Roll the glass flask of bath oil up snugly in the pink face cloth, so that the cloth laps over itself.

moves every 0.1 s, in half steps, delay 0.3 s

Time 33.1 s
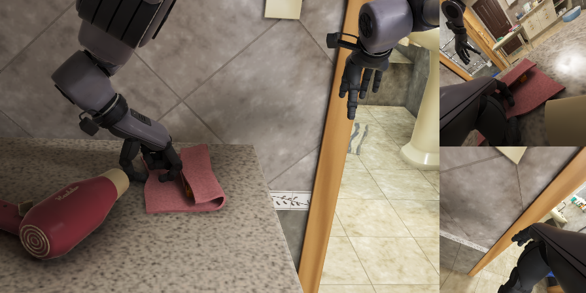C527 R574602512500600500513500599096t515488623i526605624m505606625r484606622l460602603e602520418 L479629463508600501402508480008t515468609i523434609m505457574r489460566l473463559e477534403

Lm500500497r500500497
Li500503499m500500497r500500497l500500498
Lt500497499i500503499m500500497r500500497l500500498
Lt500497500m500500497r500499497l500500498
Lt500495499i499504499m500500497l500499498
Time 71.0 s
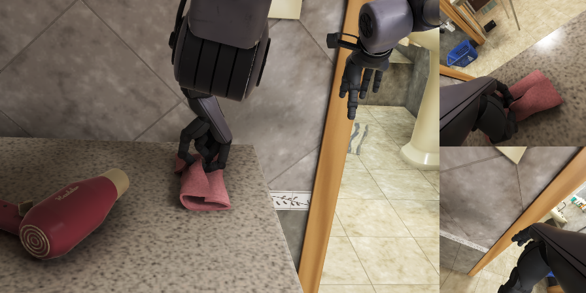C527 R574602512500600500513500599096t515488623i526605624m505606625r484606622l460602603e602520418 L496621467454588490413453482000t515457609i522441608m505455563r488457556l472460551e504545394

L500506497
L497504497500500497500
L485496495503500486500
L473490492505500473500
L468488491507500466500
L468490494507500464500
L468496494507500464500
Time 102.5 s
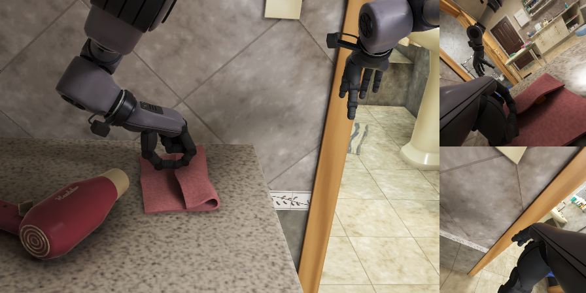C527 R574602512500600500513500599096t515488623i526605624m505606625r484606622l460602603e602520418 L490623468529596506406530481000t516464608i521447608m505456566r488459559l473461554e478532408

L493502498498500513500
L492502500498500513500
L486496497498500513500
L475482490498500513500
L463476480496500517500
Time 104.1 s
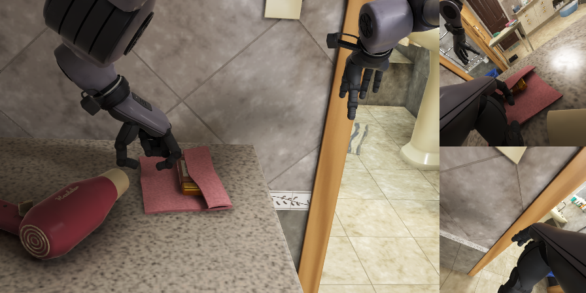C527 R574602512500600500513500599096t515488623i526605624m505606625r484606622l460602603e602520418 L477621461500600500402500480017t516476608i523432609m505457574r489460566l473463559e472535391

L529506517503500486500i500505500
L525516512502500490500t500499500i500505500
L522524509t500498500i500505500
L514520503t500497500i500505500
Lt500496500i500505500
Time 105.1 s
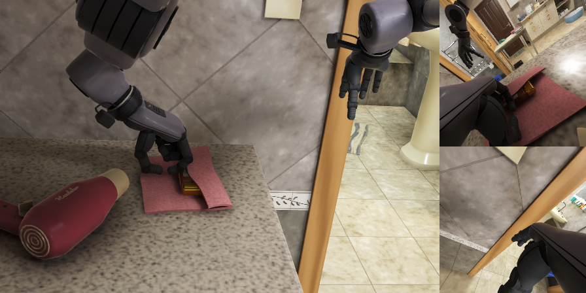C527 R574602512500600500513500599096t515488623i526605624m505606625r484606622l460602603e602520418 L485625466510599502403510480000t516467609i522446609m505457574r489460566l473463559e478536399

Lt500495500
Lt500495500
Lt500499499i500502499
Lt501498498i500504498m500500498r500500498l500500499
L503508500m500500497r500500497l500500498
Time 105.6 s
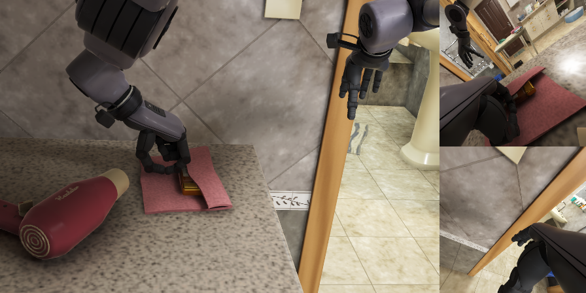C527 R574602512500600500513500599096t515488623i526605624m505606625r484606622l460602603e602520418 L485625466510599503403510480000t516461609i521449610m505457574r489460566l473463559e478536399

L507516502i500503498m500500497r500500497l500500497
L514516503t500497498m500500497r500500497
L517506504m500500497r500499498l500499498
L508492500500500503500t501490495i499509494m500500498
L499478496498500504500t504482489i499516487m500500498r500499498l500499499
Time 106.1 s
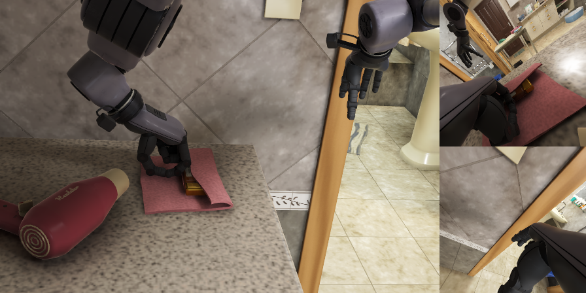C527 R574602512500600500513500599096t515488623i526605624m505606625r484606622l460602603e602520418 L487627466510599503403511480000t515461609i521451609m505456570r489460563l473462556e479536401

L499462493497500511500t505476484i498521481m500500497r500499497l500499498
L510448493496500517500m500500497
L537458493497500514500m500500497r500499497l500499498
L558482496t504507505i501491506m500499499r500500499
L565502497t502509506i501488508m500500503r500501503l500501502
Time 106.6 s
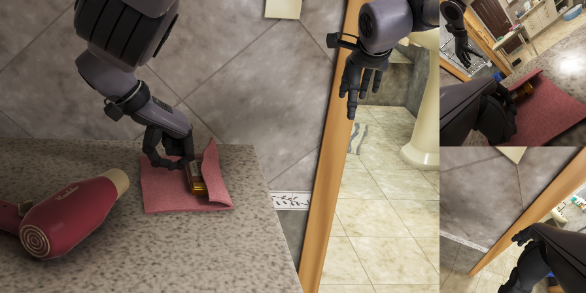C527 R574602512500600500513500599096t515488623i526605624m505606625r484606622l460602603e602520418 L488620465503600501402503480000t512451603i520460603m505456566r488458559l473461554e478538392

L558510498i501489507m500500506r500502505l500502504
L536522497t502507503m500501507r500501506l500502505
L511530501i501492504m500500505
L492524500t501507503m500500503r500500503l500500502
L480512496t502502501i500501500
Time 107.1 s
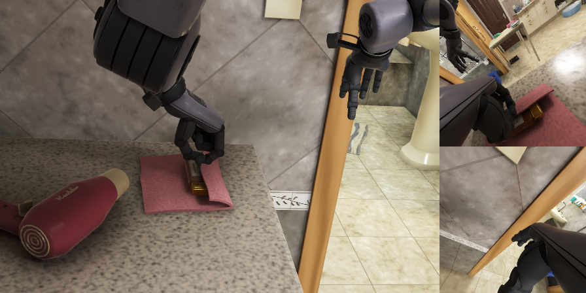C527 R574602512500600500513500599096t515488623i526605624m505606625r484606622l460602603e602520418 L501620464500600500402500480000t512452605i521456606m505457570r489460563l473462557e486542389

L473502495501500501500t504493496i499508494m500500498r500500499l500500499
L475502493t506486490i499514487m500500497r500500497l500500497
L482500498t507484489i499514487m500500497
Li499511490m500500497r500500497l500500498
Lt507487492i499510492m500500497r500500497l500500498
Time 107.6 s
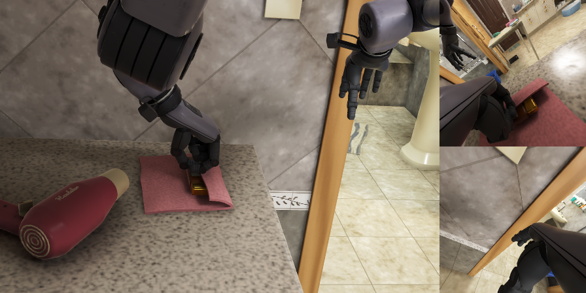C527 R574602512500600500513500599096t515488623i526605624m505606625r484606622l460602603e602520418 L497623464499600500402500480000t512449603i520460602m505456571r489460564l473462557e484541390

Lm500500497l500500498
Lt507487492i499510492m500500497r500499497l500499498
Lt504510506i501488508m500500499r500499499l500499499
Lt503511506i501487507m500500503r500500502l500500502
Lm500500505r500501505l500501504
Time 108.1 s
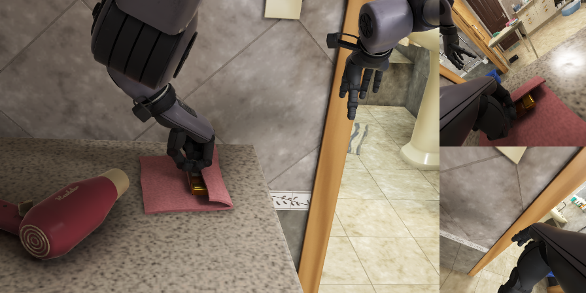C527 R574602512500600500513500599096t515488623i526605624m505606625r484606622l460602603e602520418 L496623464499600500402500480000t512447602i520462602m505456567r489459559l473462554e484541390

Lt507484488i499515486m500499500r500499500l500499500
L500498500m500499497
L500492503500500503500t505494495i500505494m500500498r500500499l500499499
L498484507500500506500t504513503i502485505m500501504r500501503l500501503
L499482511498500507500t501526507i503473508m500501507r500501505l500502505
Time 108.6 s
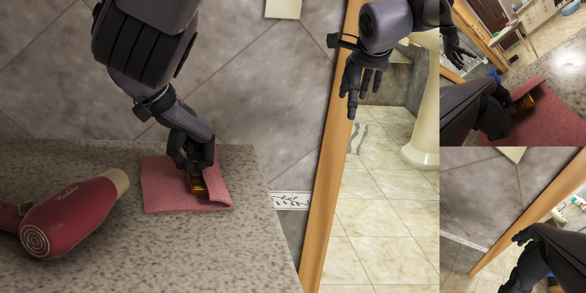C527 R574602512500600500513500599096t515488623i526605624m505606625r484606622l460602603e602520418 L496623464500600500402500480000t512446603i520462602m505456568r488458560l473461554e484541390

L501482513497500508500t498527505r500501505l500501504
L506486516497500511500t502523505i502476507
L509490519498500515500t503511501l500500501
L510494520498500515500i500496500
L509494519497500514500t502501500
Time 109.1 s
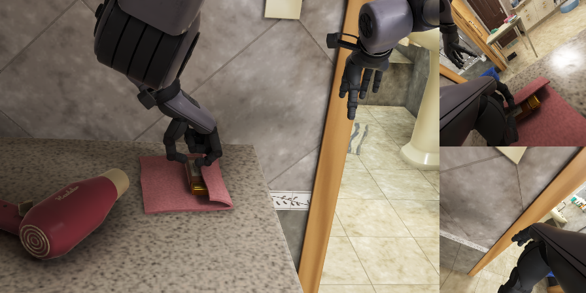C527 R574602512500600500513500599096t515488623i526605624m505606625r484606622l460602603e602520418 L496619466493600499402493480012t512473608i523435609m505457574r489460566l473462559e485542391

L505496512498500510500i500501500
hold
L500500500
hold
hold
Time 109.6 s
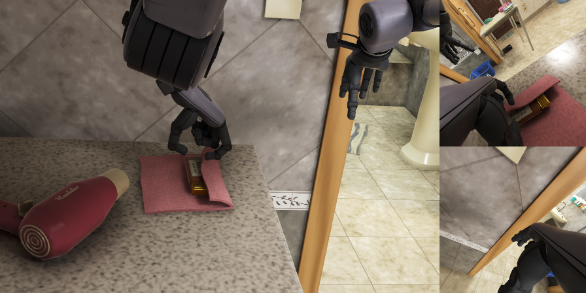C527 R574602512500600500513500599096t515488623i526605624m505606625r484606622l460602603e602520418 L497618470483598497404483480017t515476608i523431610m505457574r489460566l473463560e491543394

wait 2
L500510500
L499518499
L499522499
L499520501
L500514500
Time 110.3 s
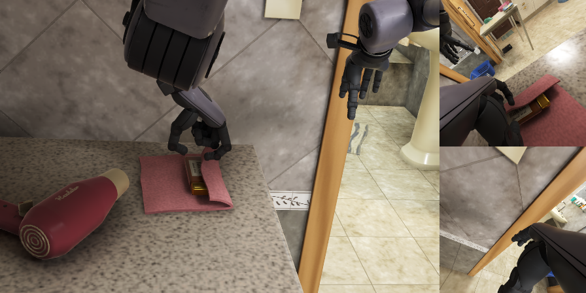C527 R574602512500600500513500599096t515488623i526605624m505606625r484606622l460602603e602520418 L497619470483598497404483480017t515476608i523432610m505457574r489460566l473463560e491543394

hold
hold
hold
Li500499501
L496502498
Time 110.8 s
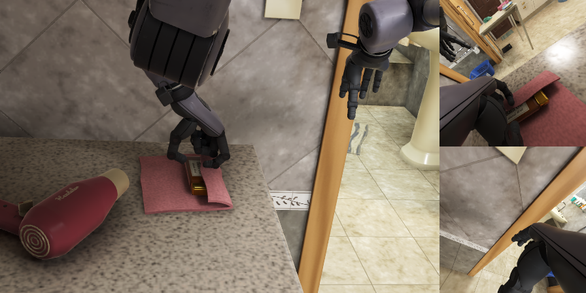C527 R574602512500600500513500599096t515488623i526605624m505606625r484606622l460602603e602520418 L497622470483599497404483480017t515476608i523432609m505457574r489460566l473463560e492543395

L486502497
L479502495
L476502495i500499501
L476502495
L473502495
L473502495
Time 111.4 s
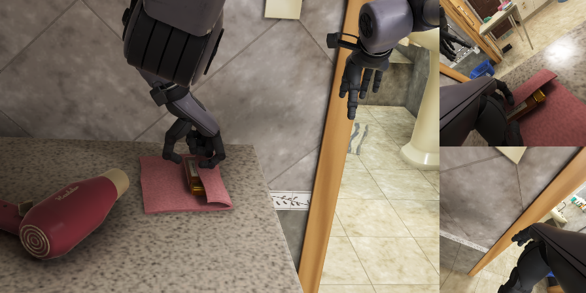C527 R574602512500600500513500599096t515488623i526605624m505606625r484606622l460602603e603520418 L495622469483599497404483480017t515476608i523432609m505457574r489460566l473463560e491542395

L473502495
L480502496
hold
hold
hold
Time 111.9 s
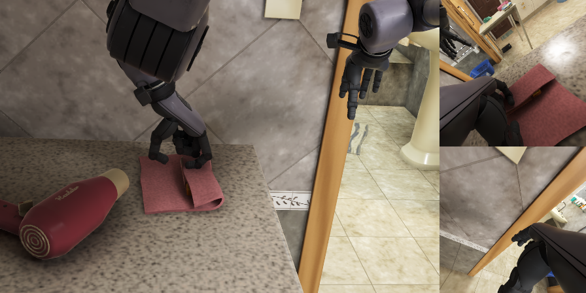C527 R574602512500600500513500599096t515488623i526605624m505606625r484606622l460602603e602520418 L489622468483599497404483480017t515476608i523431610m505457574r489460566l473463560e486541395

hold
L490488495500500500500
L481480491500500497500
L464486481502500487500
L456500475504500478500i500500499
L452506474504500478500
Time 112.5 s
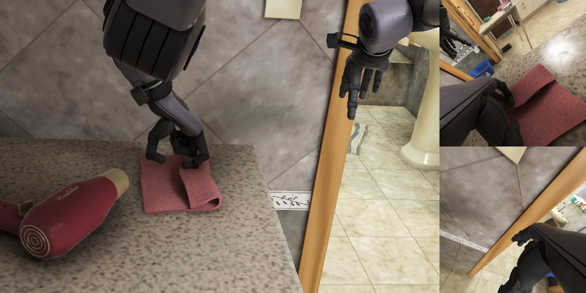C527 R574602512500600500513500599096t515488623i526605624m505606625r484606622l460602603e603520418 L487621467483599497403483480017t515476608i523431610m505457574r489460566l473463560e483540393

L460508477505500482500
L478504488503500489500
L492502494
hold
hold
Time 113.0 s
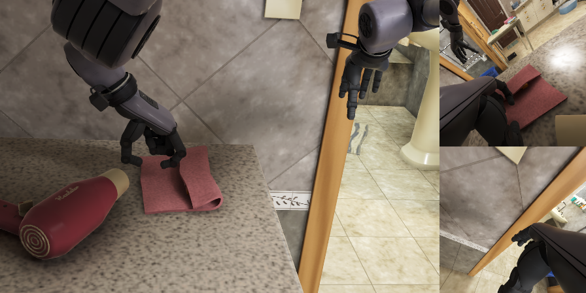C527 R574602512500600500513500599096t515488623i526605624m505606625r484606622l460602603e602521418 L478621462498600500402498480017t515476608i523431609m505457574r489460566l473463560e473536391

L501520501500500492500
L503538503502500485500
L503542503
L503532500
L501518499
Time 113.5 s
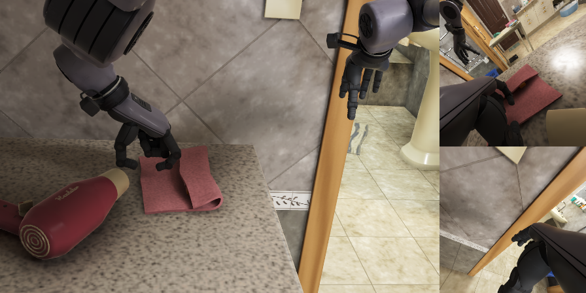C527 R574602512500600500513500599096t515488623i526605624m505606625r484606622l460602603e603520418 L477622461502600500402502480017t515476608i523431609m505457574r489460566l473463560e472535393

hold
Li500500501
hold
Lt500499500i500501501
Lt500496501i499504501
hold
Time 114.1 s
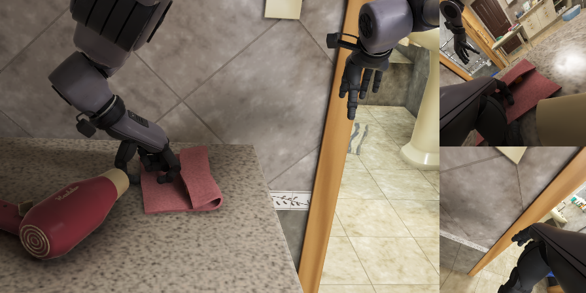C527 R574602512500600500513500599096t515488623i526605624m505606625r484606622l460602603e602520418 L478629462507600501402507480017t515476608i523432609m505457574r489460566l473463560e476535401

Lt500496500i499504500
Li500502500
L500502497i500499500
Lt500497500
Lt500497500
L499502499t500497500
Lt500497500
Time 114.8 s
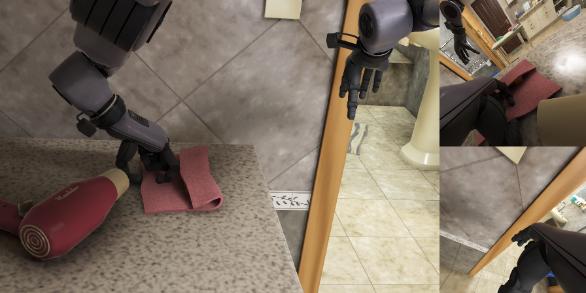C527 R574602512500600500513500599096t515488623i526605624m505606625r484606622l460602603e602520418 L478629462507600501402507480012t515472609i523434609m505457574r489460566l473463560e476535400

hold
Lt500497500
L501504499
hold
L501502499
Lt500502499
Lt501499498i500503499m500500499r500500499l500500499
Lt501496497i500505498m500500497r500500497l500500497
Lt501494498i500505498
Lm500500497r500500497l500500497
Li500503500m500500497r500500497l500500498
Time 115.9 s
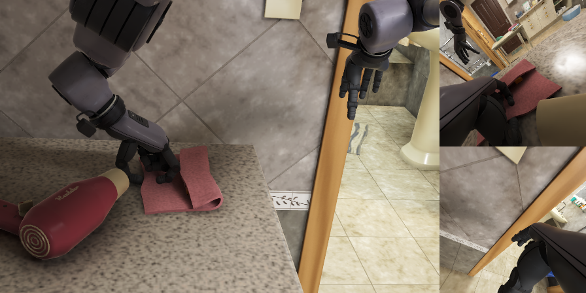C527 R574602512500600500513500599096t515488623i526605624m505606625r484606622l460602603e602520418 L478629462507600501402507480009t516469607i523434608m505457573r489460565l473462558e476535400

L500502500m500500497r500500497l500500498
Lt500498500i500503500m500500497r500500497l500500498
Lt500497499m500500497r500499497l500499498
Lt500496499i500505499m500500497l500499498
Lt500495499m500500497r500499498l500499498
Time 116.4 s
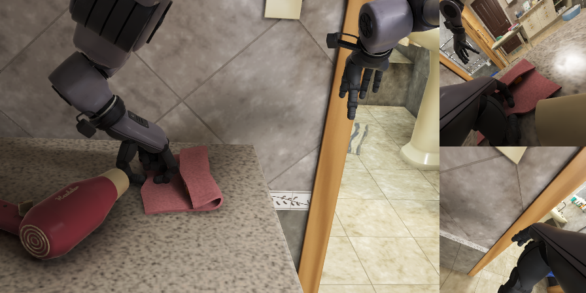C527 R574602512500600500513500599096t515488623i526605624m505606625r484606622l460602603e603520418 L478629462507600501402507480003t516465607i522437608m505457568r489460560l473462555e476535400

Lt500496499i500505499r500499498
Lt500496499m500499498l500499499
Lt500496499i500504499r500499499l500499499
Lt500496499m500499499r500499499l500499499
Lt500496499i499504499
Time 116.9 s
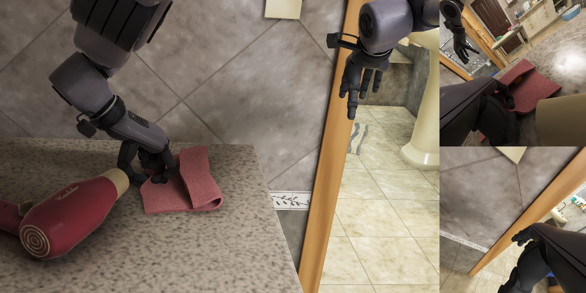C527 R574602512500600500513500599096t515488623i526605624m505606625r484606622l460602603e602520418 L478629462507600501402507480000t516461606i522442607m505456564r488458557l473461552e476535401

hold
L503492500497500514500i500503500
L507480499494500529500
L513474499494500535500t501497500
L514472501493498534500i500503499
L518466505494500529500
L522466507498500521500
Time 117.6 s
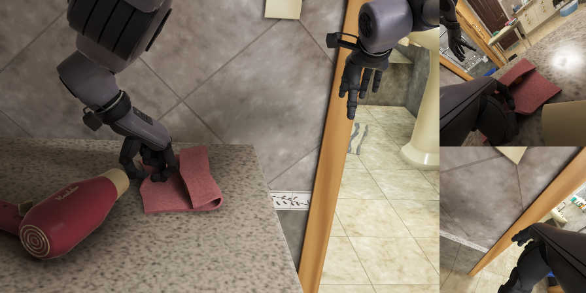C527 R574602512500600500513500599096t515488623i526605624m505606625r484606622l460602603e603520418 L478626461494600499402494480000t516460606i522443608m505455563r488457556l472460551e477538392

L515478505498500513500t500497499
hold
L500498500i500504499
hold
hold
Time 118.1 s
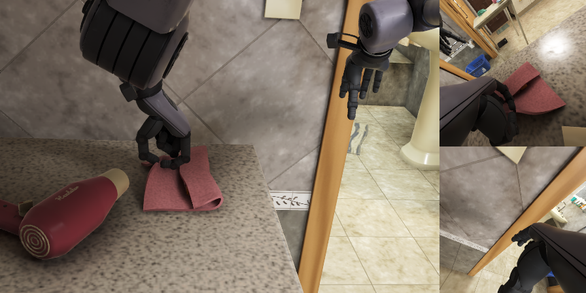C527 R574602512500600500513500599096t515488623i526605624m505606625r484606622l460602603e602520418 L481619462474597495406474480000t516459607i522443608m505455563r488457556l472460551e482541388

Lt501496498
hold
L507494502i500504498
L520482504
L531474507i500505498
L539474507500500503500
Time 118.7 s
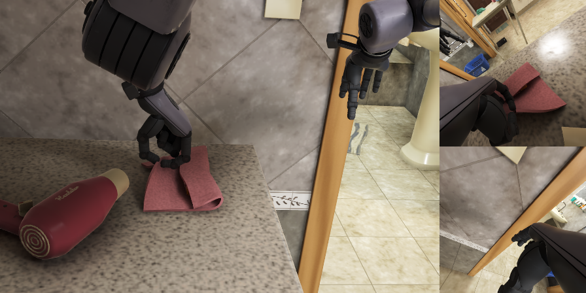C527 R574602512500600500513500599096t515488623i526605624m505606625r484606622l460602603e602520418 L481619462474597495406474480000t516460608i522443609m505455563r488457556l472460551e482541388

L543484509500500506500t501495498
L548498511497500511500
L548510511495500518500
L546520509495500524500
L538526506496500522500
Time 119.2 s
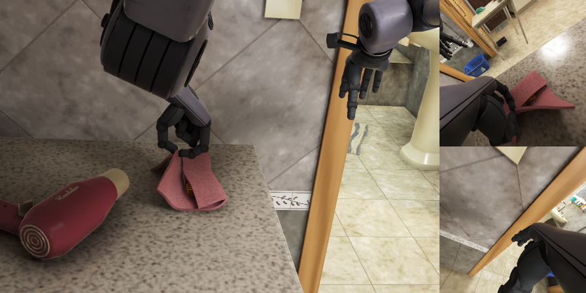C527 R574602512500600500513500599096t515488623i526605624m505606625r484606622l460602603e602520418 L491614464471595494407470480000t515460608i522444609m505455563r488457556l472460551e489543388

L528530504496500520500
L518524505498500513500
L510514502
L500504500500500503500
L499502499
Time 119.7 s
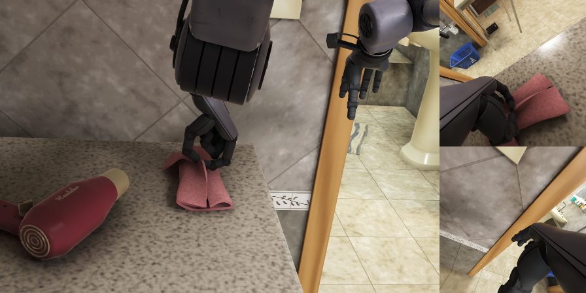C527 R574602512500600500513500599096t515488623i526605624m505606625r484606622l460602603e602520418 L499620466455589490413454481000t515460608i522444609m505455563r488457556l472460551e506546393

hold
hold
L483490502502500487500
L467482503505500476500
L453478502507502469500
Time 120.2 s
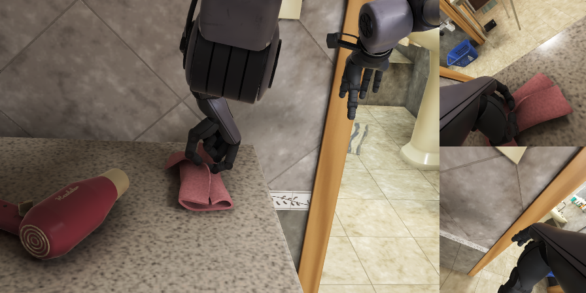C527 R574602512500600500513500599096t515488623i526605624m505606625r484606622l460602603e602520418 L499621466454588490414453481000t515460608i522444609m505455563r488457556l472460551e507546393

L459484500507500464500
L459492500507500461500
L456500499506500462500
L451510496507500464500
L449518495509500465500
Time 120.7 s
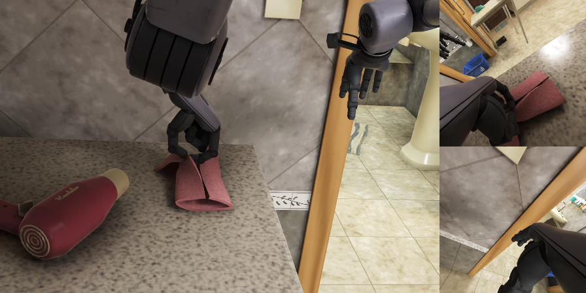C527 R574602512500600500513500599096t515488623i526605624m505606625r484606622l460602603e603521418 L492617467475597495405475480000t515459608i522444609m505455563r488457556l472460551e492544391

L449528492507500469500
L455534495504500475500
L462538494504500480500
L471536494504498483500
L483522494
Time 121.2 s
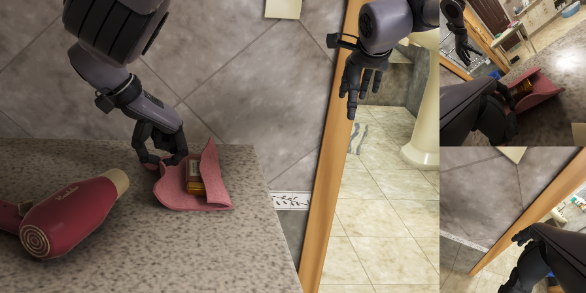C527 R574602512500600500513500599096t515488623i526605624m505606625r484606622l460602603e602521418 L480623465506600501402506480000t515459608i522444609m505455563r488457556l472460551e475535398

L496508498500500497500
L499504496
hold
hold
Lt500500499i500501498m500500502r500501502l500500502
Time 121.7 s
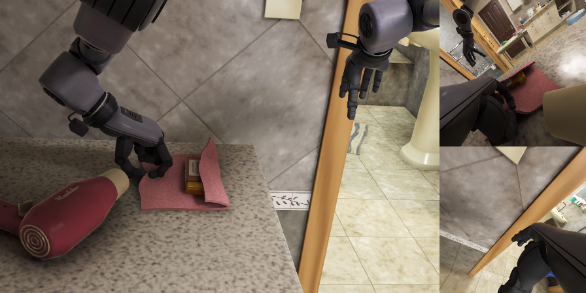C527 R574602512500600500513500599096t515488623i526605624m505606625r484606622l460602603e602520418 L477628465514599503403514479000t516459608i522443609m505455563r488457556l472460551e476531409

Lt500510501i501494500m500501506r500501505l501502505
Lt500515501i501489500m500503509r500501507l500501506
Lt500515502i501489501m500501509r500500507l500501505
Lt500509501r500501505l500501504
Lt500503500r500501503
Lr500501502
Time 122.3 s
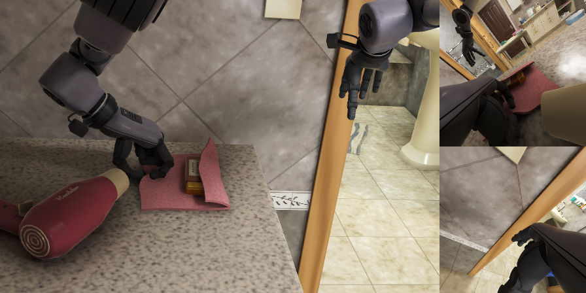C527 R574602512500600500513500599096t515488623i526605624m505606625r484606622l460602603e602520418 L477628464514599503403514479009t515470608i523435609m505458570r488459562l473462556e476531409

hold
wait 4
L494490500498500507500
L493480498498500515500
L496472496498500515500
L504468496498500513500
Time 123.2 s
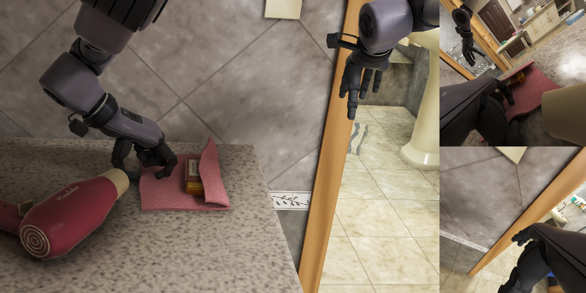C527 R574602512500600500513500599096t515488623i526605624m505606625r484606622l460602603e602520418 L477628464513599503403514479017t515476609i523431610m505457574r489460566l473463559e476532407

L506466500498500510500
L507470499498500507500
L506482500498500504500
hold
hold
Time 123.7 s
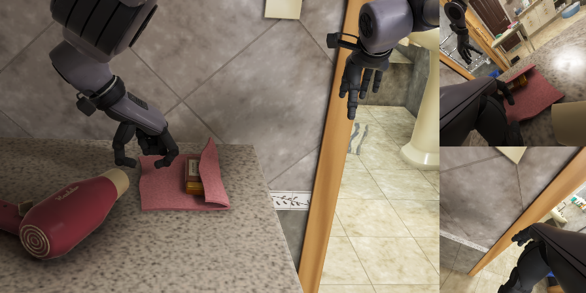C527 R574602512500600500513500599096t515488623i526605624m505606625r484606622l460602603e603520418 L476621464502600501402502479017t515476609i523431610m505457574r489460566l473463559e472535395

L500500500
L504498502
L525496512500500508500
L550492525498500518500
L569488534495500524500
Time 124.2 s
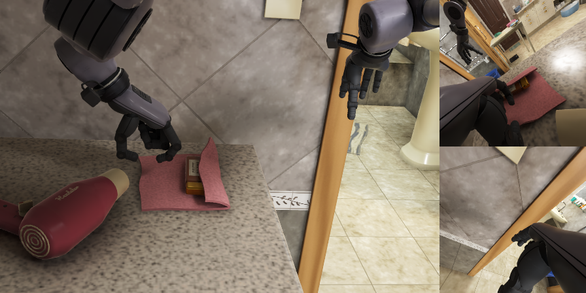C527 R574602512500600500513500599096t515488623i526605624m505606625r484606622l460602603e602520418 L477618464500600500402500479017t515476609i523431610m505457574r489460566l473463559e471535393

L571488536495500524500
L568496530498500515500
L564508523
L540522515
L514530506
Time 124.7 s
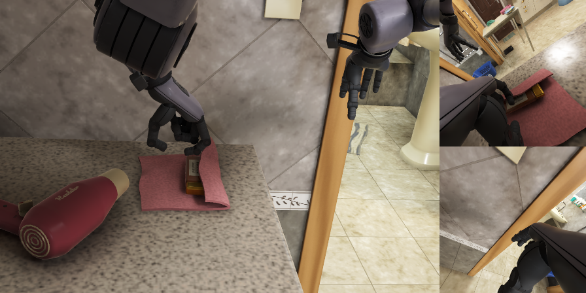C527 R574602512500600500513500599096t515488623i526605624m505606625r484606622l460602603e602520418 L492616471484599497404483480017t515476609i523431610m505457574r489460566l473463559e487541395

L493528498
L486520497
L479508495500500500500
L473502495
L472502493i500500501
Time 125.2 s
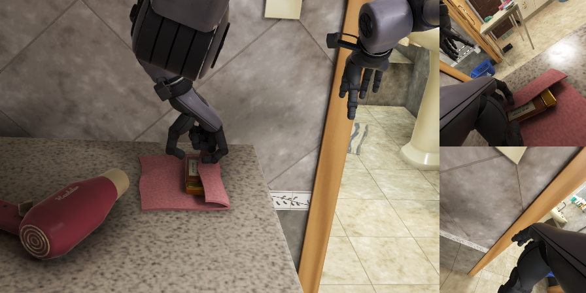C527 R574602512500600500513500599096t515488623i526605624m505606625r484606622l460602603e602520418 L495622473483599497404483480017t515476609i523431609m505457574r489460566l473463559e492541399

L472502493
L472502493i500501501
L472502493
L482502495
hold
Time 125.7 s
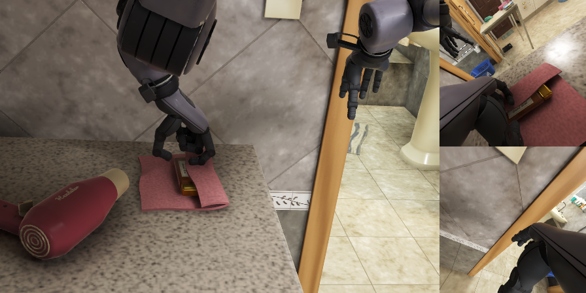C527 R574602512500600500513500599096t515488623i526605624m505606625r484606622l460602603e603520418 L490622472483599497404483480017t515476609i523431609m505457574r489460566l473463559e488540399

hold
hold
L493498495
L489494494i500499501
L489484494
L494476497i500499500
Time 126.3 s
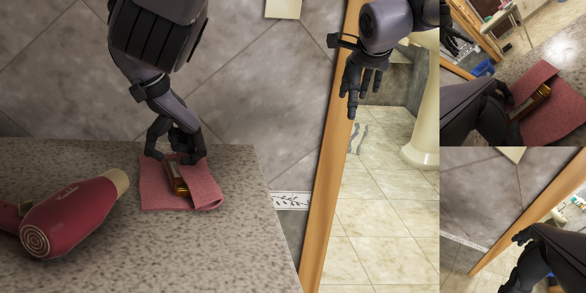C527 R574602512500600500513500599096t515488623i526605624m505606625r484606622l460602603e602520418 L487622471483599497404483480016t515476609i523432610m505457574r489460566l473463559e486540399

L499480499
L500492500i500500499
hold
hold
L503498497502500487500t500504500i500497500
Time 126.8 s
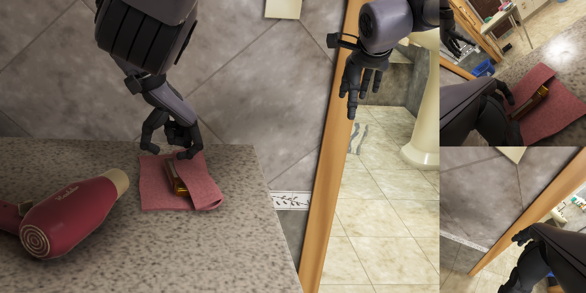C527 R574602512500600500513500599096t515488623i526605624m505606625r484606622l460602603e602520418 L485618470483599497404483480017t515476609i523431610m505457574r489460566l473463559e483539396

L506496492505500473500t500508501i501493500
L503496489507500466500t500510502i501490502
L506496489506500465500t500510506i501489507
L509496492506500465500i501492508
L509496492509500465500t500504504i500496505
